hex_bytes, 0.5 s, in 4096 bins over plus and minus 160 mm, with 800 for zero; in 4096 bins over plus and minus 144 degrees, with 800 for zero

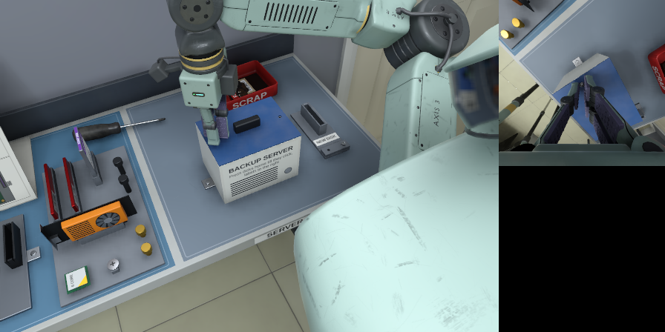R -81 476 477, 0 100 0, 17 0 99, 7. Camera 611, -3 77 64, 100 4 0

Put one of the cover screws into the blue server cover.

8127C8801804803A81FFF
